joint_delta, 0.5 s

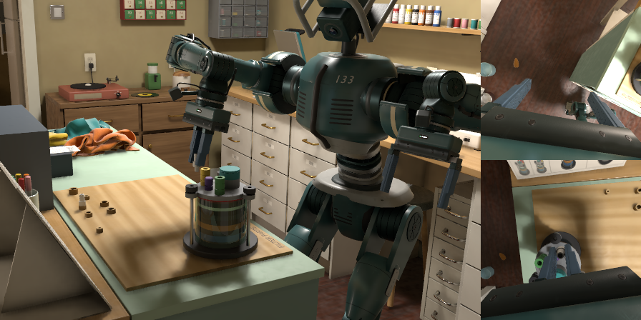R joints 108 18 -98 88 -87 85 -105, 516 -39 220, 25 -3 -97, -9 -100 1, 16. L joints 130 97 -108 127 -91 92 -150, 359 407 220, 34 0 -94, 0 -100 0, 110. Torso joints 354. Base. Camera 1332 928 575, -67 -69 -27, -72 70 2

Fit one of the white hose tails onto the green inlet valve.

R504421523462512507505491
